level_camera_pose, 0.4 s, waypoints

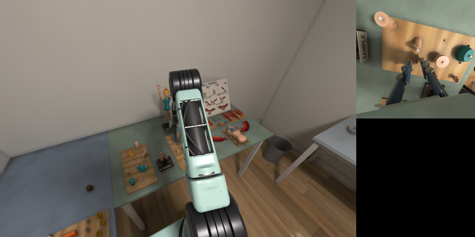R -4 719 609, -1 100 -2, 79 0 -62, 29. Base. Camera 766, 0 64 77, 100 0 0
R499680402499600498579500438029 B500500500

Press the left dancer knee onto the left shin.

R499684402499600499579500438029
